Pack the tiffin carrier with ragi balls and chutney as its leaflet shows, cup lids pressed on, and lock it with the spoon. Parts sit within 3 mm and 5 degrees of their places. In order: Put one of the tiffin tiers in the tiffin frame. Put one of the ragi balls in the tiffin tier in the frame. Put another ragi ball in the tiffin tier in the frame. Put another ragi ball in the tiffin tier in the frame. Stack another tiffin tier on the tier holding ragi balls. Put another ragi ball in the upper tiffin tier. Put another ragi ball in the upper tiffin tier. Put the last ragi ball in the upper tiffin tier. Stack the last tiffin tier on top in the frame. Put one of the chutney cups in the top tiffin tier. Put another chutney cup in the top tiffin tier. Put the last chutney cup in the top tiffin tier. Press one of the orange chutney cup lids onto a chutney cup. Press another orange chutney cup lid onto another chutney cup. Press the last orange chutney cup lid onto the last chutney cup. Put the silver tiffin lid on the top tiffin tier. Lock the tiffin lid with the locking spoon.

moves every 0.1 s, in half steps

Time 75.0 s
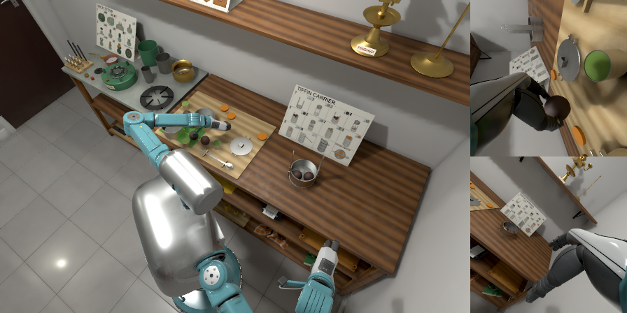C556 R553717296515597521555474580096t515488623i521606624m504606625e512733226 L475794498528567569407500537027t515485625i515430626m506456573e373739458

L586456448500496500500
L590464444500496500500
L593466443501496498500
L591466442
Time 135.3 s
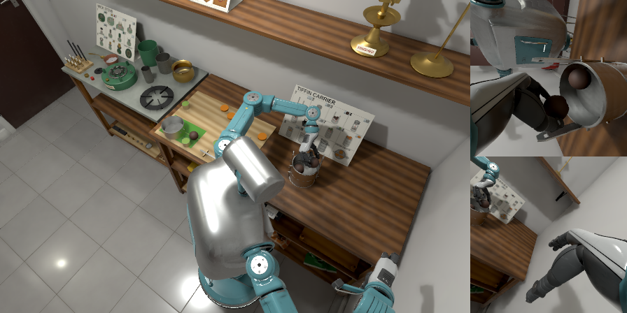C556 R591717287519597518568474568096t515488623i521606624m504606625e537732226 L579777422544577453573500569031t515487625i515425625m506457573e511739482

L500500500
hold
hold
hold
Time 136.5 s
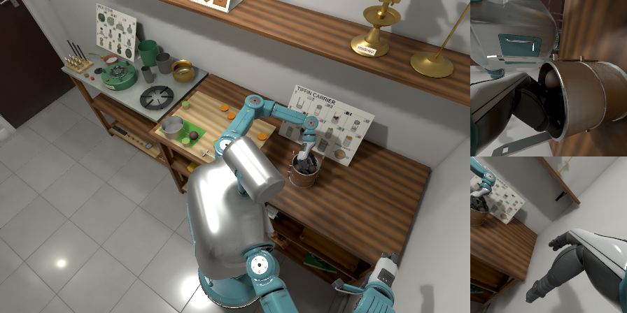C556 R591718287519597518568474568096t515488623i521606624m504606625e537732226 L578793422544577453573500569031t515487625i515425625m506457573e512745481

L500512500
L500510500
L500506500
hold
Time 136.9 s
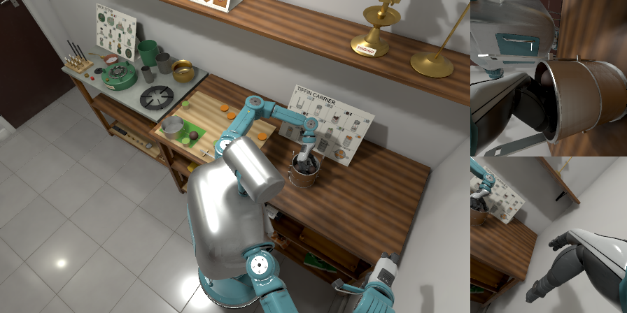C556 R591718287519597518568474568096t515488623i521606624m504606625e537732226 L579795422544577453573500569031t515487625i515425625m506457573e512746481

hold
L500502500i500503500
Lt500498500i500501500
Lt500500499i500496500m500500501
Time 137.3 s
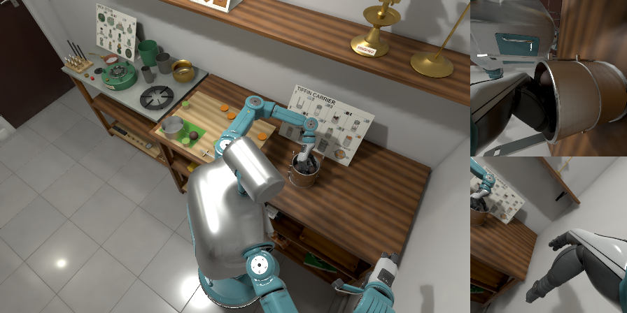C556 R591718287519597518568474568096t515488623i521606624m504606625e537732226 L579796422544577453573500569032t515487625i515424626m506457573e512746481

Lt500502500i500494500
Li500494500m500500502
Li500496500
Li500498500
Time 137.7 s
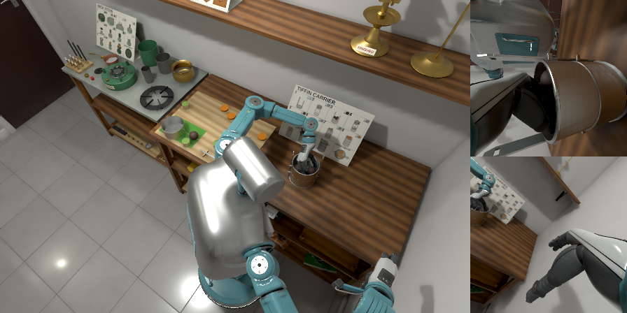C556 R591718287519597518568474568096t515488623i521606624m504606625e537732226 L579796422544577453573500569037t515489625i515417625m506457574e512746481

hold
Li500501500
hold
hold
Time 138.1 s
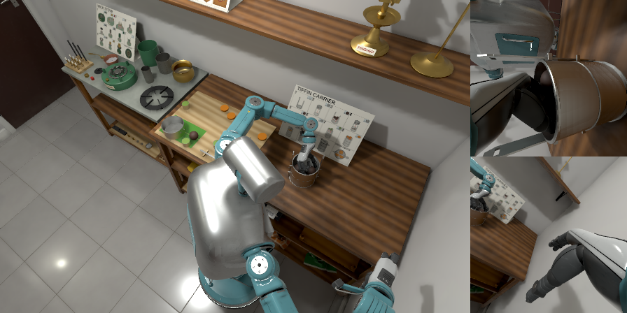C556 R591718287519597518568474568096t515488623i521606624m504606625e537732226 L579796422544577453573500569037t515489625i515418626m506457575e512746481

L500482500
L500462500
L499446502
L499438502e498472503
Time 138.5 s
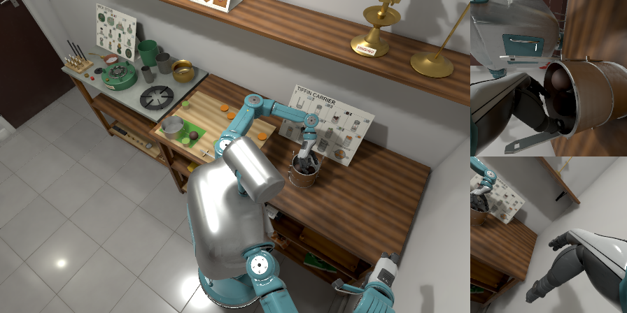C556 R591718287519597518568474568096t515488623i521606624m504606625e537732226 L578787422544577453573500569037t515489625i515418626m506457575e512744482

L499434502e499468502
L501438503
L502460501
L500486500
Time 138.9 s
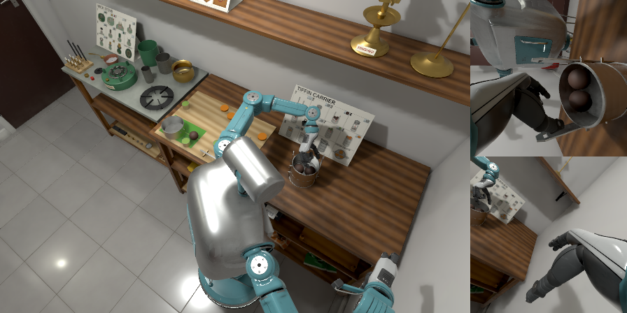C556 R591717287519596518568474568096t515488623i521606624m504606625e537732226 L579777422544577453573500569037t515489625i515418626m506457575e511739482

hold
hold
hold
hold
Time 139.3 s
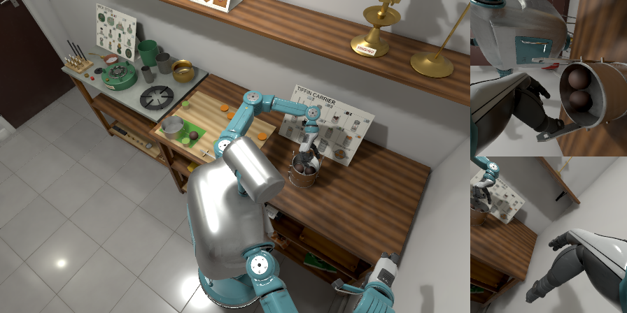C556 R591718287519597518568474568096t515488623i521606624m504606625e537732226 L578777422544577453573500569037t515489625i515418626m506457575e511739482

L501514498500508500500
L499530497500516500500
L499542497500520500500
L499548497500518500500
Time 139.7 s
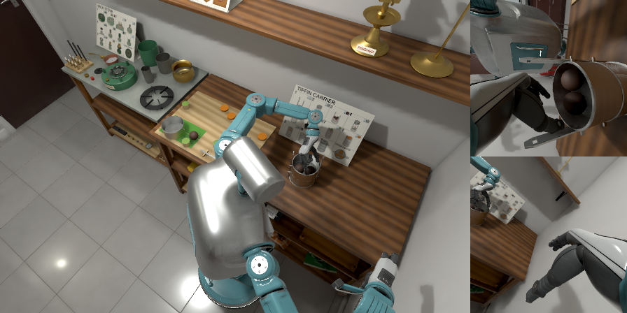C556 R591718287519597518568474568096t515488623i521606624m504606625e537732226 L578783422539576449580500560037t515489625i515418626m506457575e514741480

L499550497500512500500
L499550497e507514495
L500546500
L500536500
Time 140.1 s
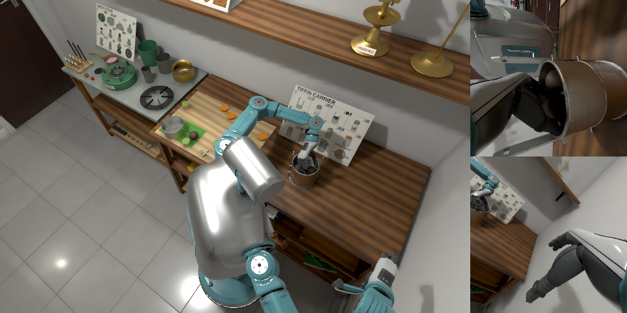C556 R591717287519597518568474568096t515488623i521606624m504606625e537732226 L578793421537576447582500557037t515489625i515418626m506457575e517745479

L500520500
L500506500
hold
hold
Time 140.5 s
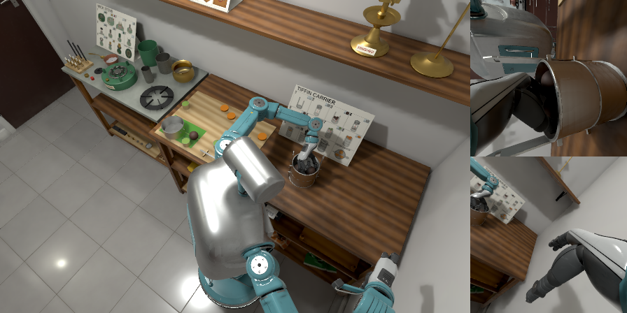C556 R591718287519597518568474568096t515488623i521606624m504606625e537732226 L578795421537577447582500557037t515489625i515418625m506457575e517746479

Lt500496500i500505500
hold
Li500505500
Lt500496500i500505500
Li500505500
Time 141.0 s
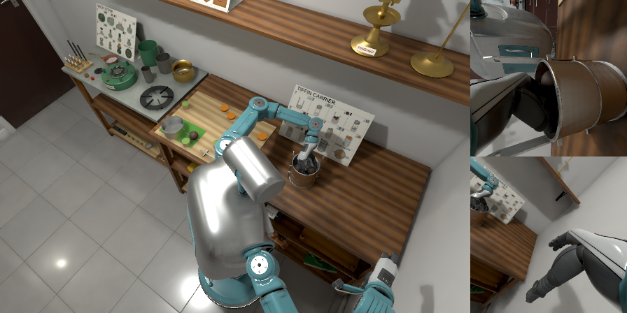C556 R591718287519597518568474568096t515488623i521606624m504606625e537732226 L578795421537577447582500557033t515487625i515422626m506457575e517746479

Li500506500
Lt500496500i500506500
Li500507500
Lt501495500i501507500
Lt501494499i501508499
Lt501499499i501504499
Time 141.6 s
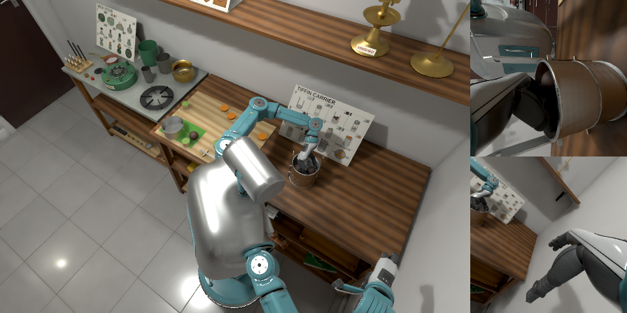C556 R591718287519597518568474568096t515488623i521606624m504606625e537732226 L578795421537577447582500557030t515486625i515426626m506457575e517746479

Lt500498499i500505499m500499499
Lt500497500
Lm500500498
hold
